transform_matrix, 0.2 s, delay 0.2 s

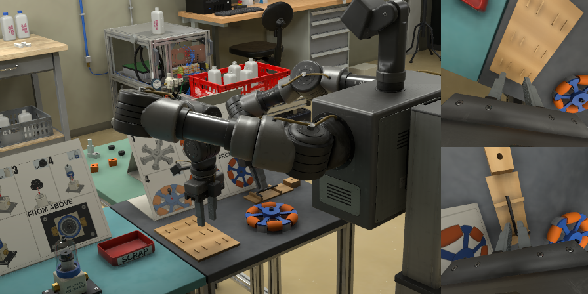R 579 -75 878, -31 -9 -95, -95 5 30, 13. L 429 264 932, 0 0 -100, 20 -98 0, 37. Base. Camera -805 1187 1697, 73 -58 -34, -64 -77 -5
right matrix: -0.020 -0.951 -0.308 0.579 -0.995 0.049 -0.087 -0.075 0.098 0.305 -0.947 0.878; gripper: 0.013
left matrix: 0.980 0.198 0.002 0.429 0.198 -0.980 0.000 0.264 0.002 0.001 -1.000 0.932; gripper: 0.037
base: 0.000 0.000 0.000

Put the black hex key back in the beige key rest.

right matrix: -0.020 -0.951 -0.309 0.545 -0.995 0.049 -0.087 -0.102 0.098 0.306 -0.947 0.931; gripper: 0.050
left matrix: 0.980 0.198 0.002 0.429 0.198 -0.980 -0.001 0.264 0.002 0.001 -1.000 0.932
